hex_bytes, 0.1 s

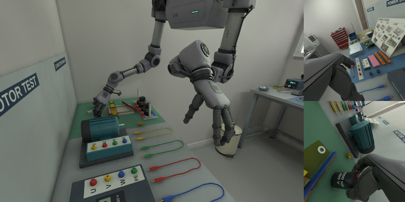R -342 428 826, -56 82 -9, 14 -1 -99, 44, tips 15 18 124, 23 77 125, 5 77 125, -11 41 63, -27 38 57. L 144 224 335, -16 98 -11, -52 1 85, 96, tips 15 12 123, 26 -105 124, 5 -106 125, -16 -106 122, -40 -102 103. Base. Camera 499, 1 39 92, 100 -2 0

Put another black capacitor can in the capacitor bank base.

7F38007EC800800800B287FF8167F88007E57F88007E67F58008007EF800800800800800800800800800000800800800800800800800800800800800800800800800800800800
